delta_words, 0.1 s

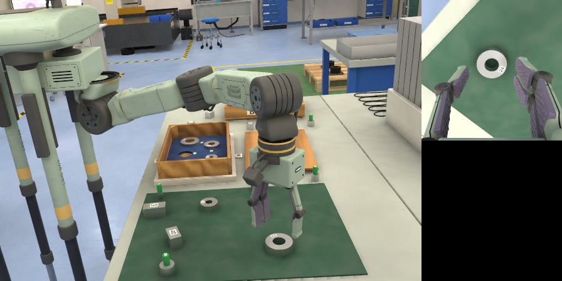R 91 444 662, 0 100 0, -75 0 66, 66. Base. Camera 1357, -3 38 93, 100 8 0

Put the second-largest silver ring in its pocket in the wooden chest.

R right 1 down 20 away 1 B500500500
